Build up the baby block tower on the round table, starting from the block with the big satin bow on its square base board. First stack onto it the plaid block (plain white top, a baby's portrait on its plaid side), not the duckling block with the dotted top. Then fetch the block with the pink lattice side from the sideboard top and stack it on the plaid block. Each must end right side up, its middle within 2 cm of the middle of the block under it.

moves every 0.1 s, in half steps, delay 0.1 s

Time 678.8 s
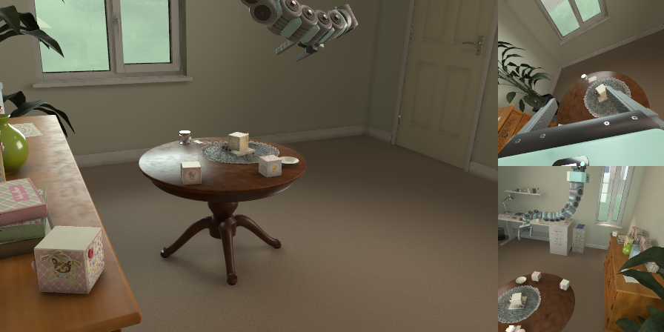C519 R541547749435550557574528561110e566514657

hold
B499497503
B498490512
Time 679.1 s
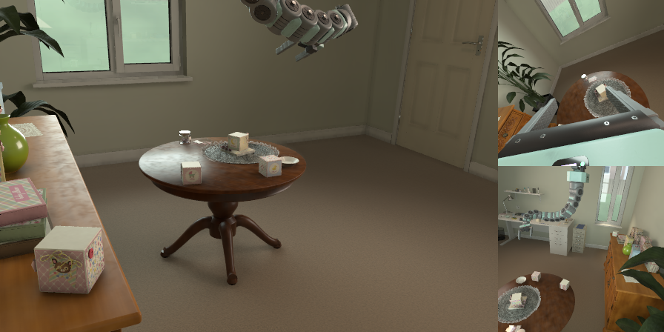C519 R541547749435550557574528561110e566514657

B496480523
B494470535
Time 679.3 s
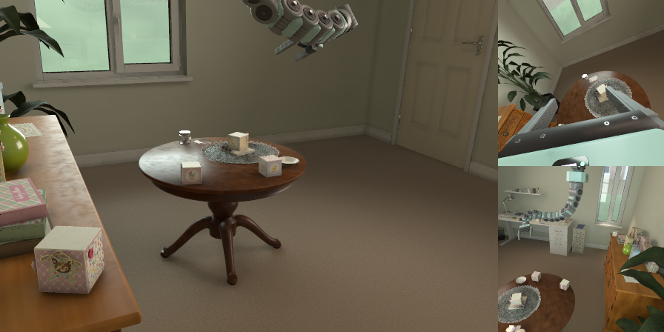C519 R539547751433550554572528564110e568514660

B492460545
B491452554
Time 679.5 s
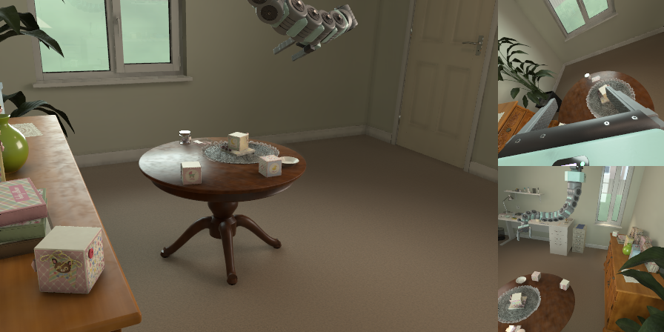C519 R536547755429550550568528568110e571514666

B490446562
B490441568
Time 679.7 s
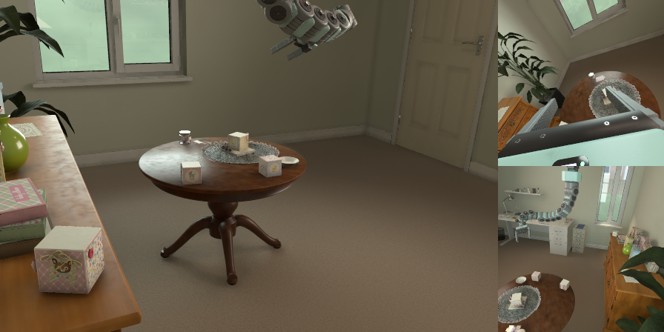C519 R532547760425550543561528574110e574514675

B490436573
B489434575
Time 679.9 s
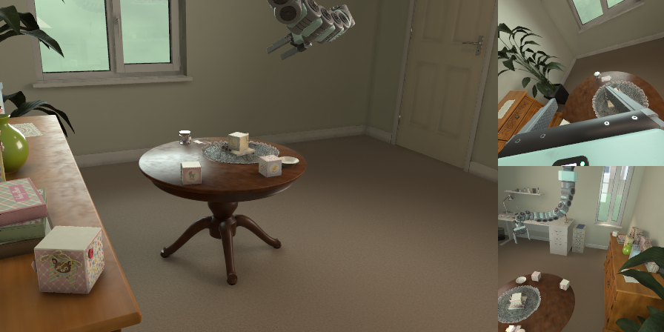C519 R525547765421550534552528581110e577514685

B489434576
B490435574
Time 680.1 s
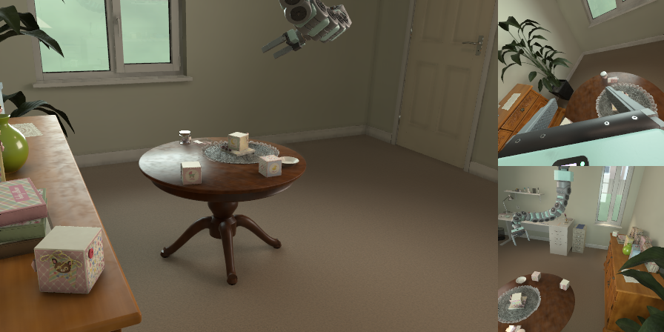C519 R520547768418550527545528585110e578514691

B490438571
B490442566
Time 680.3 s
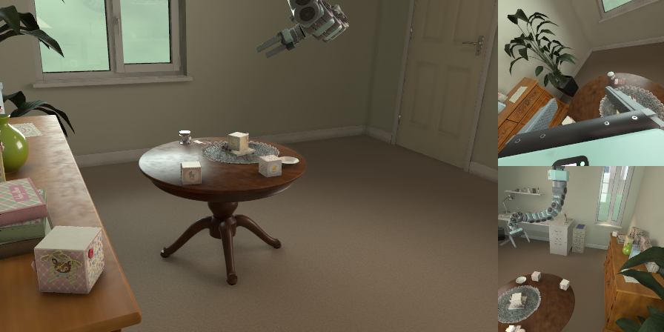C519 R511547773415550515533528590110e580514707

B491448560
B492455552
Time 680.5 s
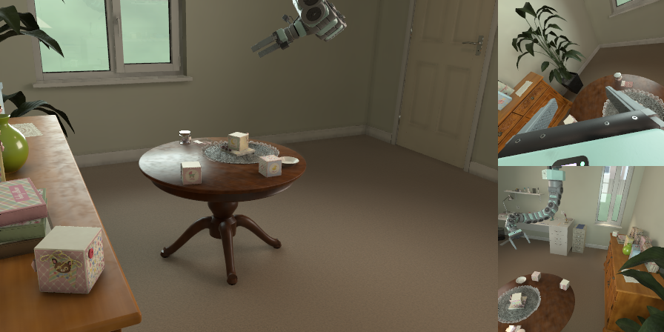C519 R507547775414550509526528592110e580514712

B493463543
B494472532
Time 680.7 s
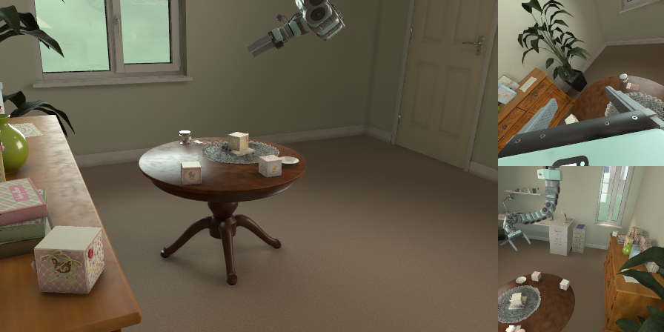C519 R501547777414550503519528594110e579514720

B496482521
B499492510
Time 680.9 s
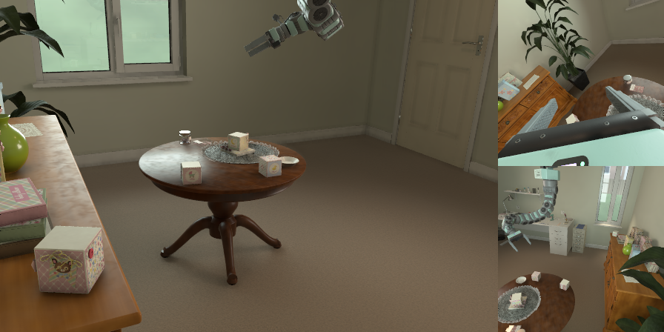C519 R498547778414550498514528595110e578514727

hold
hold
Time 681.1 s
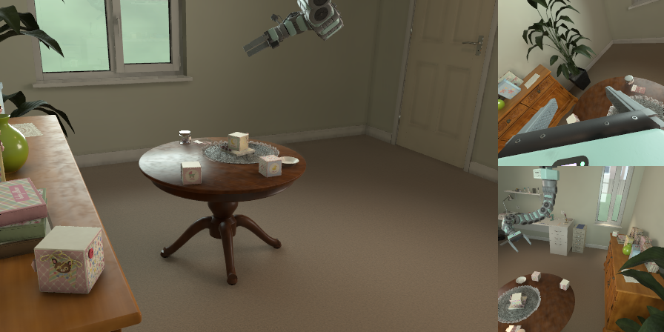C519 R497547778414550498514528595110e577514727

hold
hold
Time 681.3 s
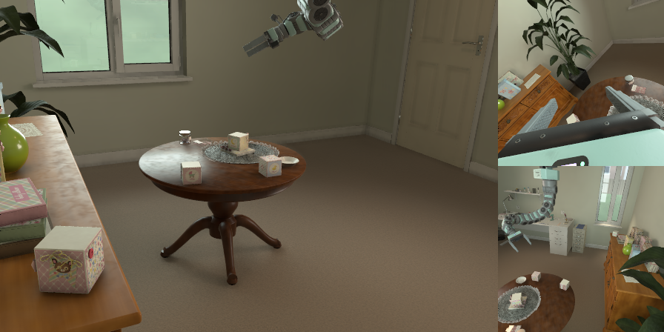C519 R497547778414550498514528595110e577514727

hold
R500506500
R500516500e500516500
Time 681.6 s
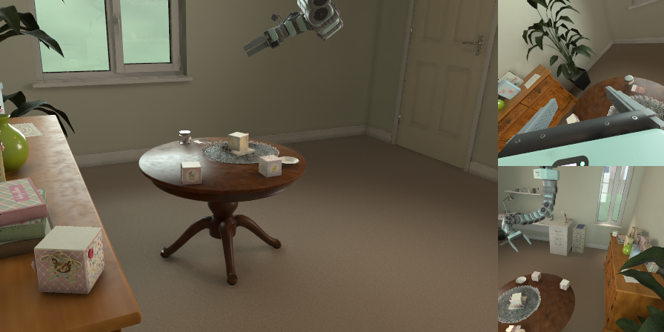C519 R497547778414550498514528595110e577514727

R500528500e500530500
R500540500e500542500
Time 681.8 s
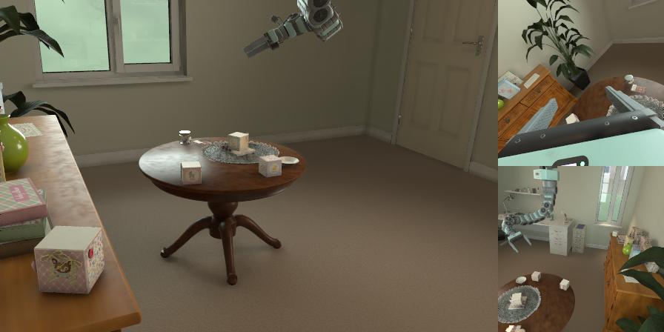C519 R497551778414550498514528595110e577517727

R500548500e500550500
R500558500e498556499
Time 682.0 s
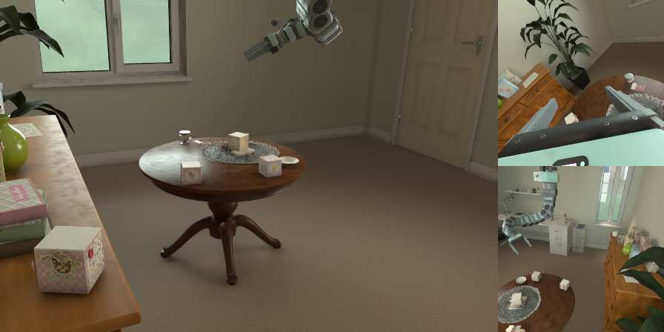C519 R497556778414550498514528595110e577522727

R500560500e496554499
R500554500e498550499
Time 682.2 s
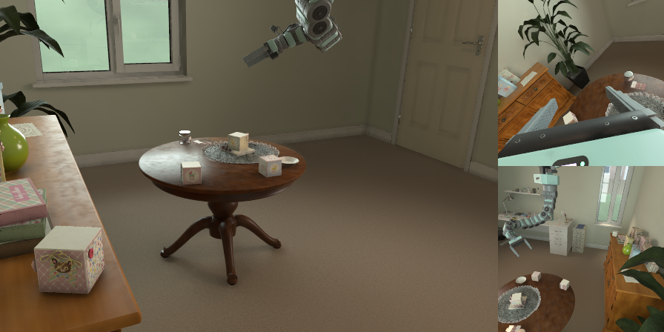C519 R497561778414550498514528595110e577525727

R500546500e500548500
R502546501e500548500
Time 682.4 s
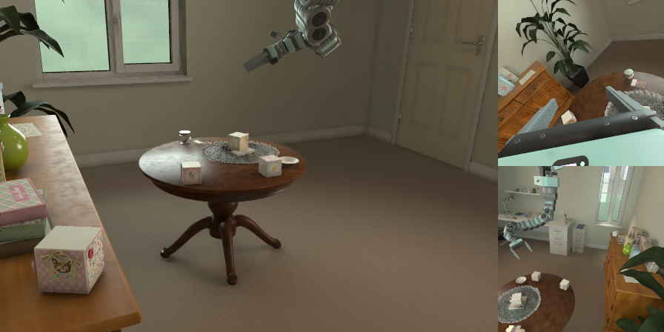C519 R497566778414550498514528595110e577531727

R500544500e500546500
R498544499e498546499
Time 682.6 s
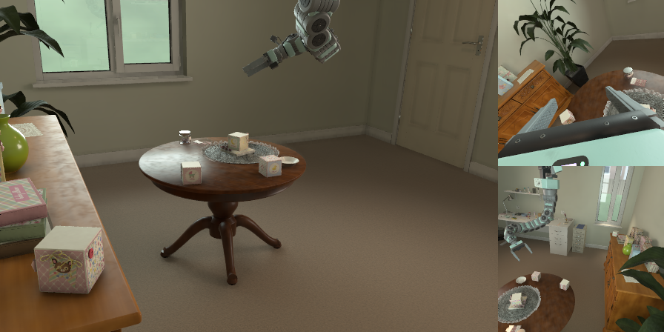C519 R497572778414550498514528595110e577538727

R500546500e500548500
R500548500e502554501
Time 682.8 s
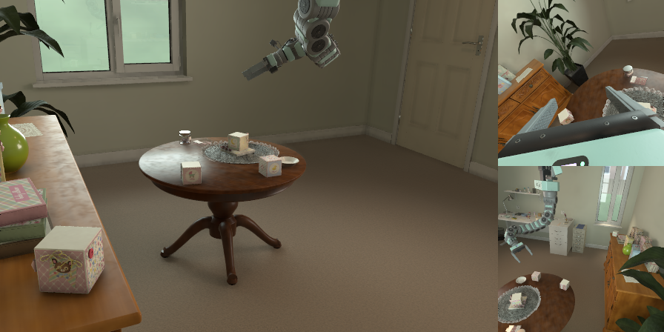C519 R497577778414550498514528595110e577543727

R500546500
R500526500e498522499
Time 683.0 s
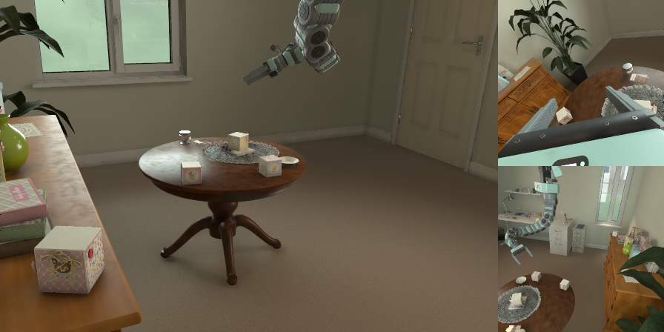C519 R497582778414550498514528595110e577548727

R500524500e502524501
R500524500e504534501
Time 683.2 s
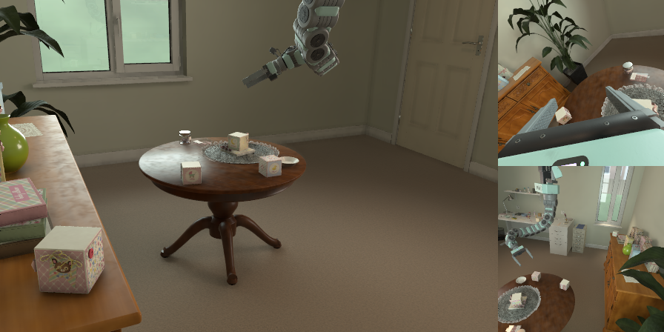C519 R497584778414550498514528595110e577548727

R500516500e502522501
Re501508503
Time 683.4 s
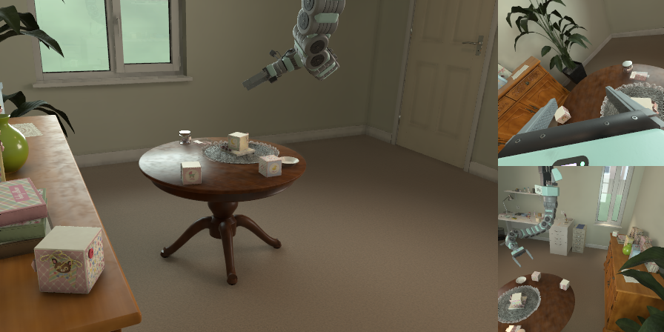C519 R497586778414550498514528595110e577552727

hold
hold
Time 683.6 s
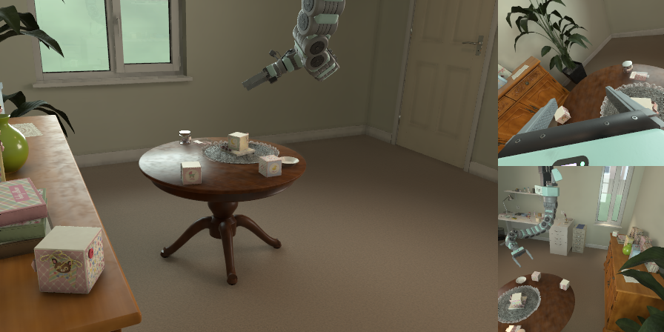C519 R497586778414550498514528595110e578553727

hold
hold
R481520487500494500500
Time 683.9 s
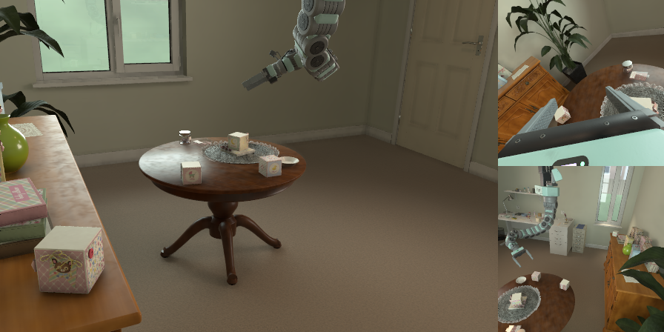C519 R497586778414550498514528595110e577553727

R461540473501488498500
R443554463501482498500
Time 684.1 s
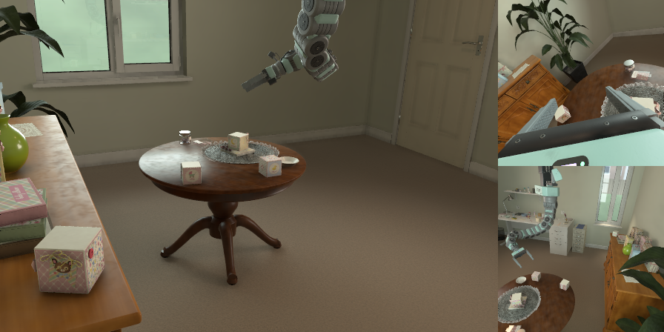C519 R495589776414550495511528595110e576554727

R439564457503480497500
R434568453504478495500
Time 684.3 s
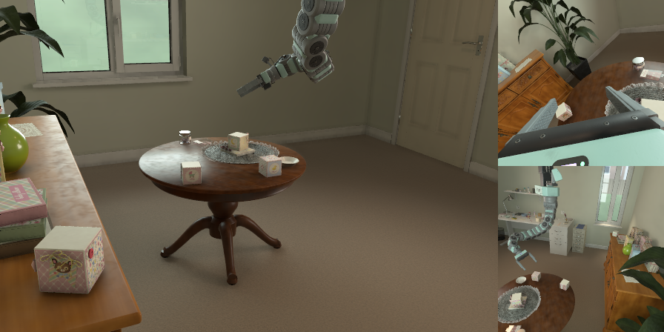C519 R487597771415551488503527596110e569558728

R435570449504480495500
R437568450504482495500
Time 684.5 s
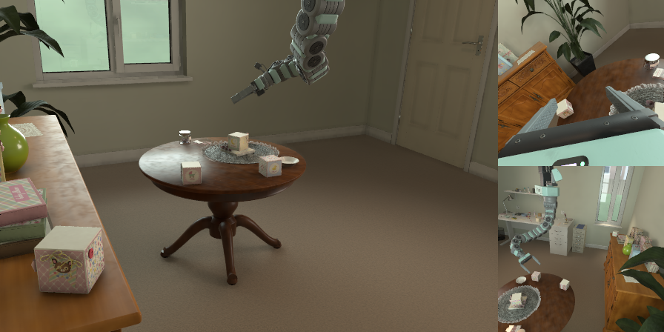C519 R482603767416552484497526597110e565559728

R441568445504484495500
R442568441506486494500
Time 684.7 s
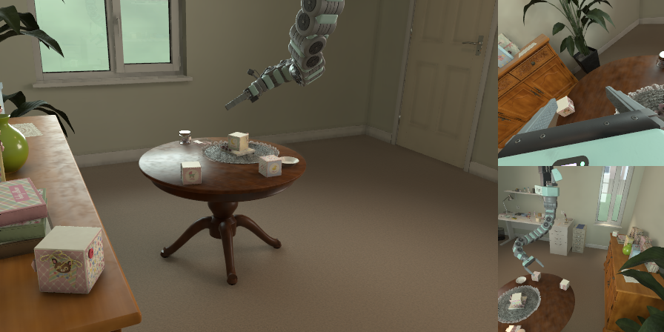C519 R473612760419554478490524596110e556563726

R448568439509490493500
R452568432509490493500
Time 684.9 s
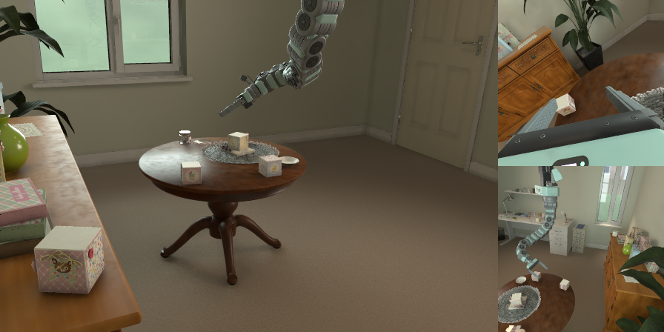C519 R468619753421557476486522597110e552567723

R455568431509492493500
R458564434513494494500
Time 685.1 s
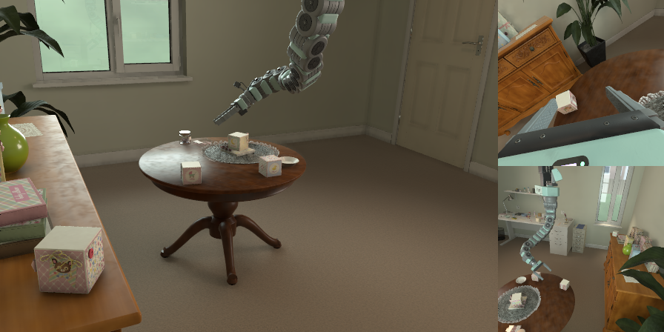C519 R463626746423559475484519597110e548571719

R464566428513494494500
R470568423513496494500
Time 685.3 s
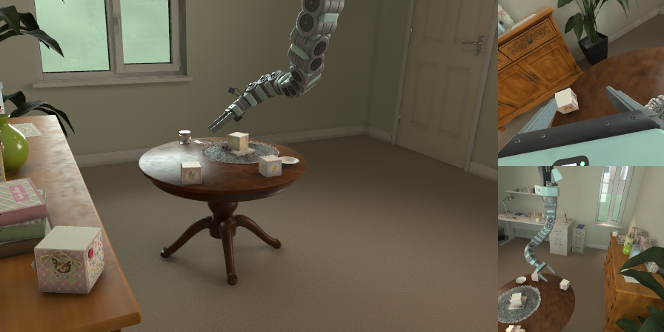C519 R460631740425562476482516597110e548573716

R470564423515496495500
R475564423517496495500e495542432
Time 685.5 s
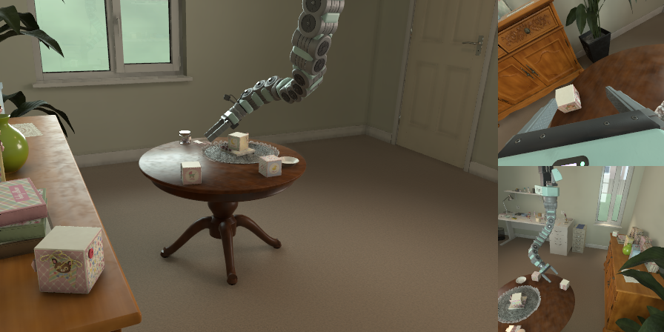C519 R456640730427565478480510597110e546579707

R479560429517496495500
R483550441514498497500
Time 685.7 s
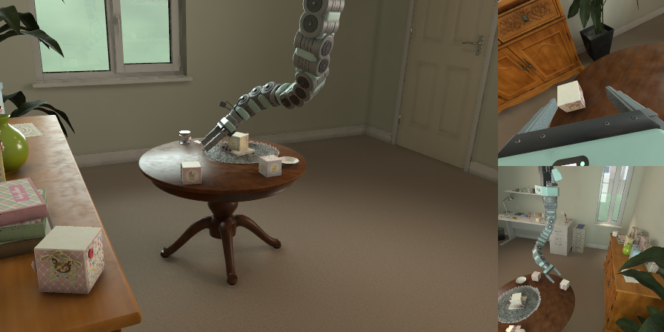C519 R453647722429567481479505598110e545583700

R486536455511500498500
R494520475
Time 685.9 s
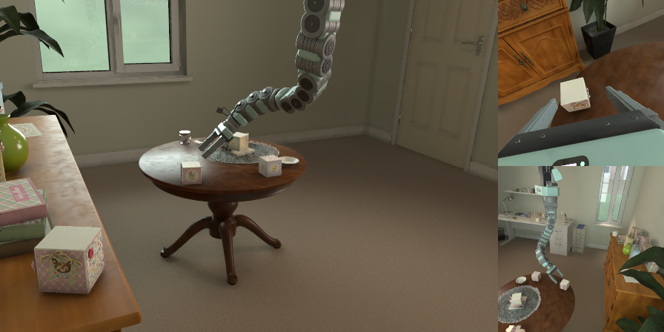C519 R452650718429569483478501598110e545584697

hold
R499500504500500500500
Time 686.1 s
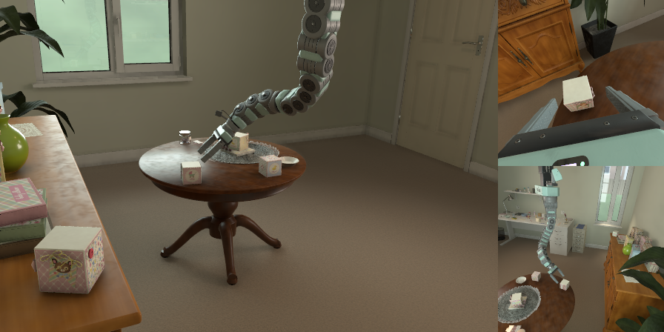C519 R452652716430569484478500598110e546586694

hold
hold
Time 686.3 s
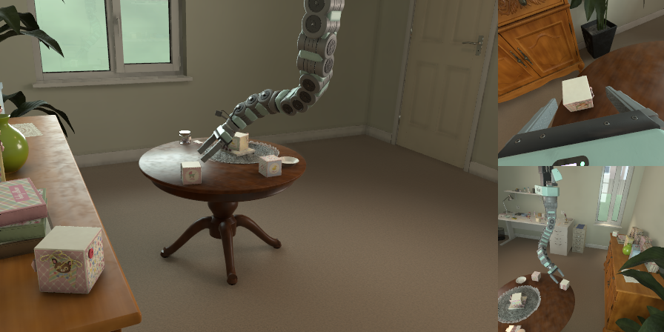C519 R452652716430569484478500598110e545586695

hold
R488520485501500503494
